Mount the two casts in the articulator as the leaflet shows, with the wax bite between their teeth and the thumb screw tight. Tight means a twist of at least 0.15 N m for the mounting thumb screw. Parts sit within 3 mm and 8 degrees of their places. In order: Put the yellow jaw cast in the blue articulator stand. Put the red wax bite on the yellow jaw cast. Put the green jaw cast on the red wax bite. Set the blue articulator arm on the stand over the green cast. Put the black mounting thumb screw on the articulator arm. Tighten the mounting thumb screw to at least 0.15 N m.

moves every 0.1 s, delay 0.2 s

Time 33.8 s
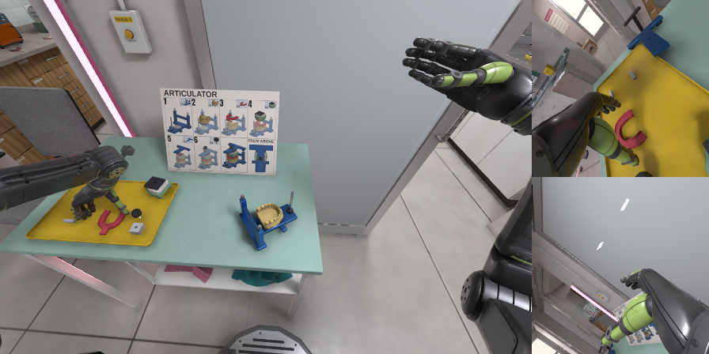C546 R563527339402491517518489598096t515488623i521606624m504606625r487607622l472604602e601602270 L378631343499599486600501497094t515508624i521399625m504399625r487398621l472400605e377555281

L501506499
L500503498
L500501499
L500500499
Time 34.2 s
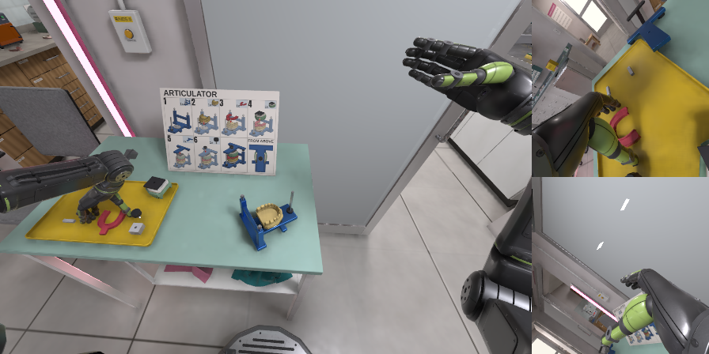C546 R563527339402491517518489598096t515488623i521606624m504606625r487607622l472604602e601602270 L379635343499599486600501501094t515508624i521399625m504399625r487398621l472400605e378555284

hold
hold
L501500499
L500501499
hold
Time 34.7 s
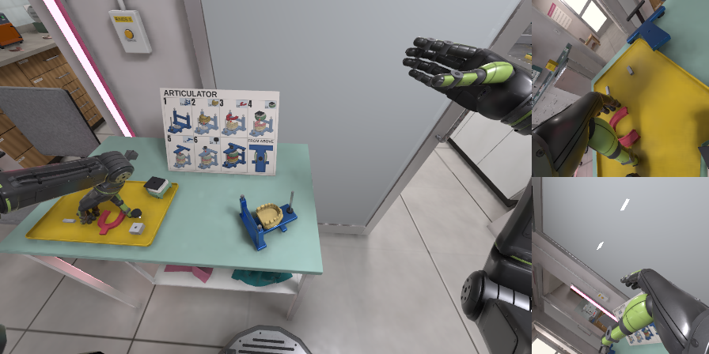C546 R563526339402491517518489598096t515488623i521606624m504606625r487607622l472604602e601601270 L378635343499599486600501501094t515508624i521399625m504399625r487398621l472400605e378556284

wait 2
Lt500487500i500512500m500512500r500512500l500510504
L501498499
Lt501488500i500512500m500512500r500511500l500505502
L500500499i500504500m500505500l500501500
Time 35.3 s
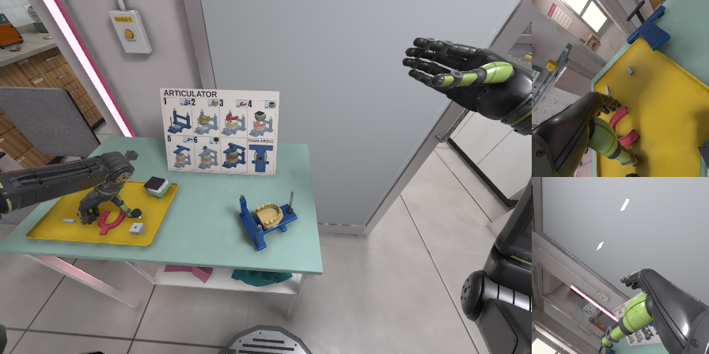C546 R563527339402491517518489598096t515488623i521606624m504606625r487607622l472604602e601601271 L378636343499599486600502501090t514506624i521400625m504402625r488401622l472403606e378556284

Li500501500m500500501r500505500l500501500
Lt500493500i500502500m500501500
Lt500488501i500505501m500502500
Lt500487500i500506500m500504499
